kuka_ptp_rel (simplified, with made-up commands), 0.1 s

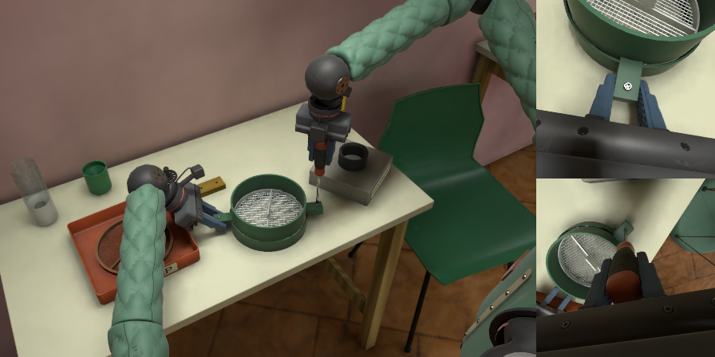R joints 119 42 -105 123 110 -83 154, 604 -102 196, 0 0 -100, -97 -23 0, 29. L joints 72 35 -71 87 119 -92 -82, 774 69 26, -50 -50 -71, -71 70 0, 26. Torso joints 513. Camera 190 665 940, 43 -59 -68, -81 -59 -1

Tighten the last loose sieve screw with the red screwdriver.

R: GRIP(0.0)
L: GRIP(0.0)
